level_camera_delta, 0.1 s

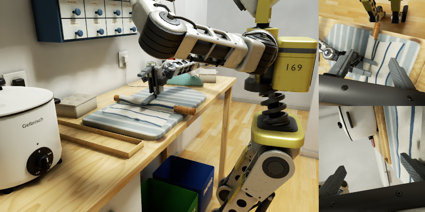R -67 263 957, -50 17 -85, 8 99 15, 109. L 1 78 863, 34 90 27, -44 41 -80, 70. Base. Camera 380, 0 33 94, 100 1 0

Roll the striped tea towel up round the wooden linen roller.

R485505475500500500501 L500500500500500500500 B500500500
